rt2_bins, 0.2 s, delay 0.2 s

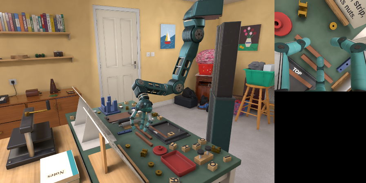R 347 353 93, 12 36 -92, 89 -45 -6, 51, tips 0 -34 153, 29 17 152, -29 17 152. Base. Camera 136 1169 526, 25 -93 -26, -97 -26 -3

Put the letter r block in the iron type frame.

0 128 128 128 128 128 128 166 128 128 128 128 128 128 128 128 128 133 128 134
